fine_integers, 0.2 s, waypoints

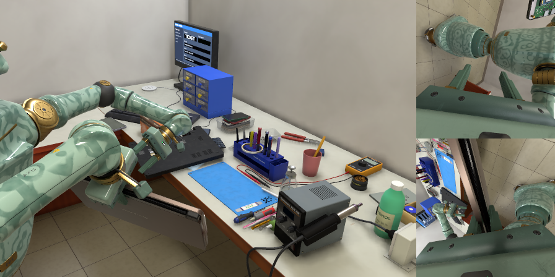R 495 25 309, -8 56 -82, -12 -83 -55, 17. L 319 434 140, -47 -74 -48, -31 -37 88, 65. Camera 838 -582 766, -24 87 -43, 96 27 2
49461,2505,30926,-25434,1241,1533,1675,31934,43408,13995,19800,-6468,-3088,6475

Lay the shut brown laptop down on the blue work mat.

49335,2468,31541,-25104,1162,1789,54,34743,38662,13267,18381,-5624,-2802,6475
